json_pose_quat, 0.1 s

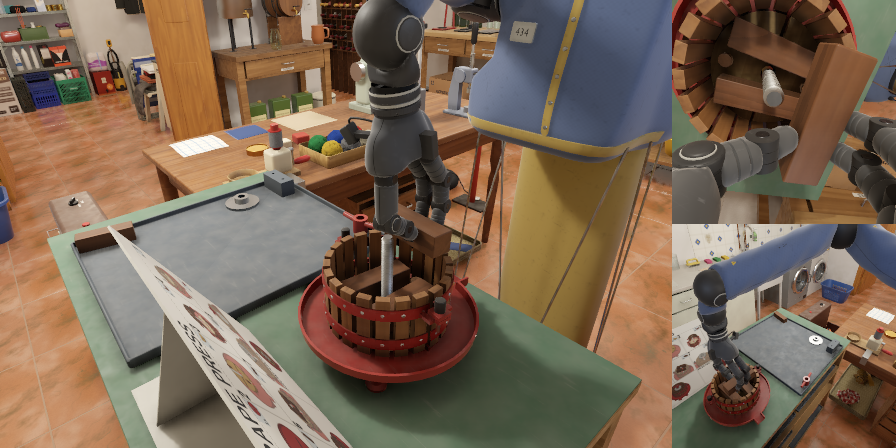R 723 185 202, -14 3 -99, -96 -24 13, 31, tips 0 0 170, 15 58 178, -15 50 179. Base. Camera 1109 562 520, -50 -72 -49, -81 59 -4
{"arm": {"position": [0.723, 0.185, 0.202], "rotation": [0.030, 0.785, -0.616, -0.066], "gripper": 0.031, "thumb": [0.000, 0.000, 0.170], "index": [0.015, 0.058, 0.178], "middle": [-0.015, 0.050, 0.179]}, "base": [0.000, 0.000, 0.000]}

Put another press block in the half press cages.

{"arm": {"position": [0.724, 0.183, 0.191], "rotation": [0.026, 0.785, -0.616, -0.066], "gripper": 0.017, "thumb": [0.000, 0.007, 0.166], "index": [0.015, 0.052, 0.178], "middle": [-0.015, 0.044, 0.179]}}
